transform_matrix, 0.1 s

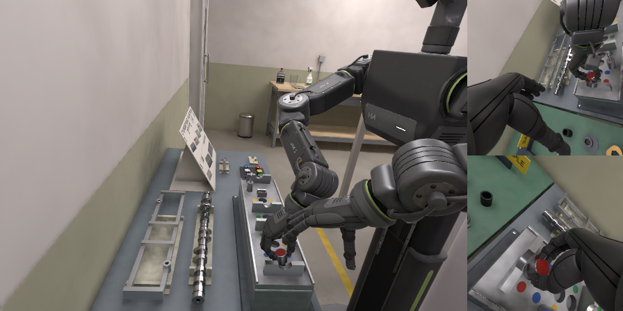R 443 161 995, -24 3 -97, 96 -12 -24, 23, tips 13 21 104, 20 56 105, 6 56 105, -8 35 50, -18 34 46. L 453 314 1151, 0 0 -100, -67 74 0, 81, tips 13 10 103, 18 -89 104, 3 -90 105, -11 -90 102, -24 -88 86. Base. Camera 679 625 1454, -19 -90 -40, -98 18 8
right matrix: 0.126 0.963 -0.236 0.443 0.992 -0.122 0.034 0.161 0.004 -0.239 -0.971 0.995; gripper: 0.023; thumb: 0.013 0.021 0.104; index: 0.020 0.056 0.105; middle: 0.006 0.056 0.105; ring: -0.008 0.035 0.050; little: -0.018 0.034 0.046
left matrix: -0.743 -0.669 0.002 0.453 -0.669 0.743 0.001 0.314 -0.002 -0.001 -1.000 1.151; gripper: 0.081; thumb: 0.013 0.010 0.103; index: 0.018 -0.089 0.104; middle: 0.003 -0.090 0.105; ring: -0.011 -0.090 0.102; little: -0.024 -0.088 0.086
base: 0.000 0.000 0.000

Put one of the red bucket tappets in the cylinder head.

right matrix: 0.124 0.964 -0.235 0.442 0.992 -0.120 0.033 0.160 0.003 -0.237 -0.971 0.985; gripper: 0.008; thumb: 0.013 0.028 0.103; index: 0.020 0.054 0.104; middle: 0.005 0.052 0.104; ring: -0.008 0.035 0.051
left matrix: -0.743 -0.669 0.002 0.453 -0.669 0.743 0.002 0.314 -0.003 0.000 -1.000 1.151
